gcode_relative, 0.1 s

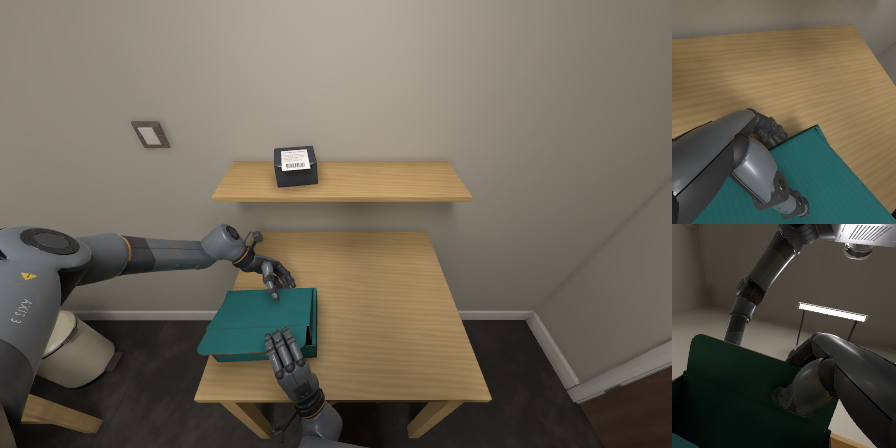R 382 141 941, 85 51 14, -16 0 99, 7, tips 18 36 123, 25 62 125, 6 58 124, -13 57 120. L 551 154 886, -61 -53 -59, -76 20 62, 82, tips 17 3 123, 28 -96 125, 6 -96 124, -17 -96 121. Base. Head 0 42. Camera 135 0 1521, 74 0 -67, 0 -100 0

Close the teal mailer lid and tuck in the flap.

T1 G91 G1 X0.0 Y0.0 Z0.0 A0.0 B0.0 C0.0 S32.6
T1 M100 (thumb) 0.0 -2.4 0.0
T1 M100 (index) 0.1 4.0 -0.2
T1 M100 (middle) 0.0 1.6 0.0
T2 G91 G1 X0.0 Y0.0 Z0.0 A0.0 B0.0 C0.0 S82.3
